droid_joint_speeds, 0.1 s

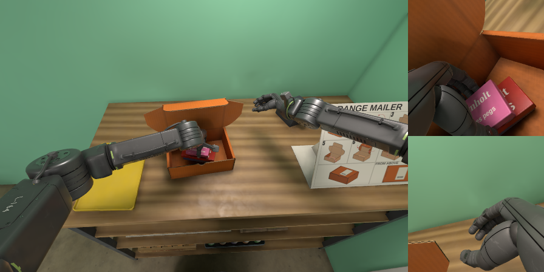R joints 75 58 -95 90 42 -13 110, 646 -223 184, 31 75 -58, 92 -38 0, 24, tips 13 21 105, 18 58 105, 4 57 105, -10 58 102, -23 60 92. L joints 61 19 -84 88 30 -65 63, 556 -16 65, 0 0 -100, -97 26 0, 50, tips 12 -3 105, 18 -66 105, 3 -66 105, -11 -67 102, -23 -62 92. Torso joints 803. Base. Head -3 49. Camera 132 -6 629, 65 -3 -76, -5 -100 0

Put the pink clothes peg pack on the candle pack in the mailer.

[0.00, 0.00, 0.00, 0.00, 0.00, 0.00, 0.00, 0.71, 0.000, 0.000, 0.000, 0.000, 0.000, 0.000, 0.000, 0.000, 0.000, 0.000, 0.000, 0.000, 0.000, 0.000, 0.000, -0.05, -0.02, -0.01, -0.05, -0.05, 0.04, 0.01, 0.56, 0.000, 0.000, 0.000, 0.000, 0.000, 0.000, 0.000, 0.000, 0.000, 0.000, 0.000, 0.000, 0.000, 0.000, 0.000, 0.000, 0.000, 0.000, 0.00, 0.00, 0.00]
